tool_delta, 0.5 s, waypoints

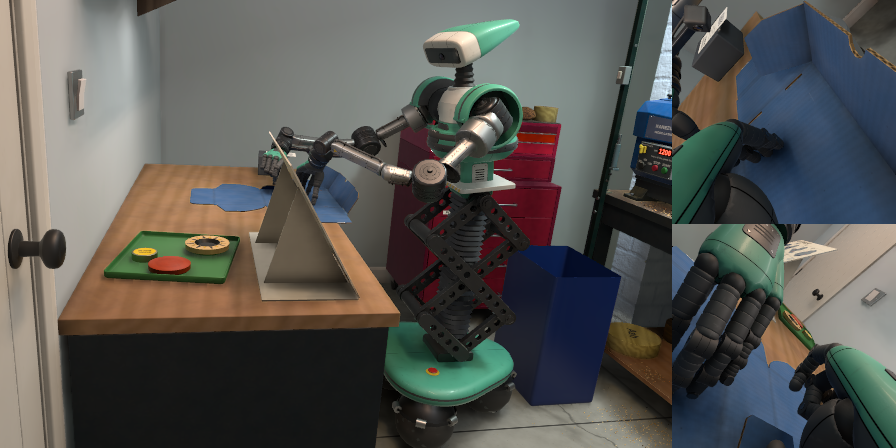R -171 425 1834, -16 88 -45, 3 -45 -89, 31, tips 16 15 107, 16 78 107, 6 44 74, -10 40 66, -22 39 60. L -51 449 1798, -14 99 -2, 26 2 -97, 96, tips 15 13 122, 21 -106 124, 4 -106 125, -13 -107 122, -28 -104 102. Base. Camera 1303, 2 28 96, 100 -8 0

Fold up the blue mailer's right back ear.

R483479474509485494499t500501500i500500500m500500500r500500500l500500500 L503501511501501500493t504496501i500500500m500503502 B500500500
